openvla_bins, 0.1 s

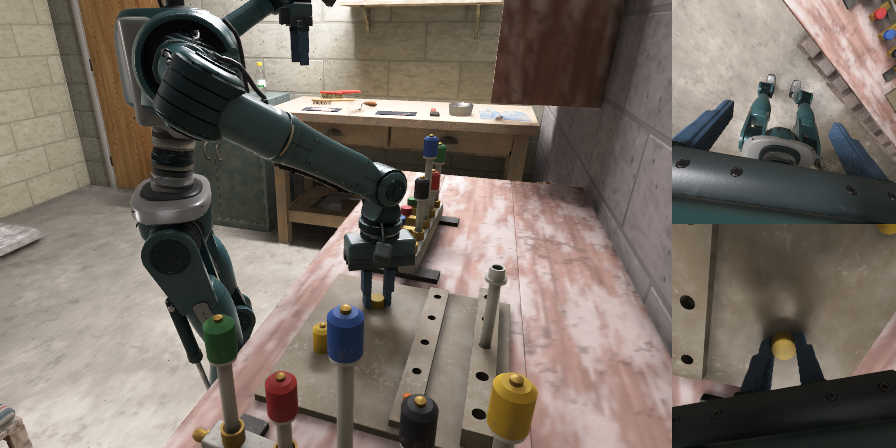R 71 130 776, 0 92 40, -98 7 -17, 25. L -89 -407 1097, 0 92 40, 25 39 -89, 110. Base. Camera 458, 0 -92 -40

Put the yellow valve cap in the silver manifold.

130 118 130 128 128 128 1 128 128 128 128 128 128 255 128 128 128
